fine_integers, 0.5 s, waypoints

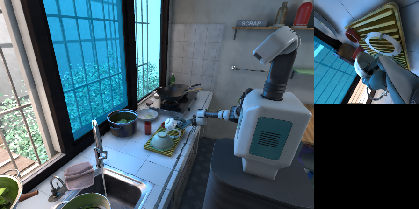R 482 -485 150, 79 36 49, 42 27 -87, 0, tips 14 39 124, 24 52 125, 6 54 126, -10 43 56, -22 42 51. Base. Camera 149 672 819, 35 -84 -41, -92 -39 2
48215,-48473,15006,-9048,6301,-9601,0,1398,3943,12425,2442,5247,12504,593,5384,12557,-1023,4287,5596,-2190,4179,5102,0,0,0

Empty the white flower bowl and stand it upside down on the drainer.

48174,-48480,14040,-9195,6211,-9619,0,1626,5739,11719,2237,4594,12229,549,4740,12292,-1037,4315,5583,-2133,4131,5185,-1,13,1
